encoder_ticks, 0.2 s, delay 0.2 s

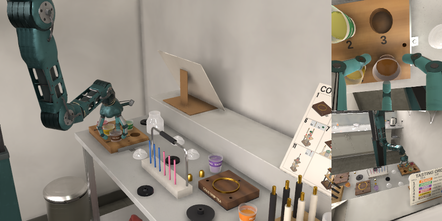R joints -35 2 98 10 -58 159, 398 234 59, 9 0 -100, -61 -79 -5, 71, tips 0 -44 152, 38 22 152, -38 22 152. Torso joints 781. Base. Camera -163 -1163 736, 47 81 -36, 86 -51 -3
1649,2071,3161,2165,1389,3857,71,0,-44,152,38,22,152,-38,22,152,781,0,0,2048

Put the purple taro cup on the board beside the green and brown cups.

1673,2072,3220,2177,1326,3844,71,0,-44,152,38,22,152,-38,22,152,781,0,0,2048
